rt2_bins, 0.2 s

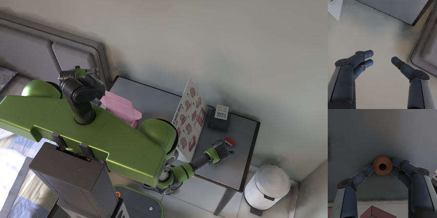R 454 -443 26, 0 0 -100, -100 -7 0, 36, tips 0 -27 146, 12 28 147, -12 25 147. L 533 336 388, 80 -33 -50, 10 90 -43, 40, tips 0 29 145, 12 -28 147, -12 -28 146. Base. Camera -331 -396 1633, 51 19 -84, 36 -93 1

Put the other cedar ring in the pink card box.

0 128 127 129 128 128 128 217 128 135 126 128 122 126 128 123 126 128 128 128 128 128 128 175 128 128 128 128 128 128 128 128 128 128 128 128
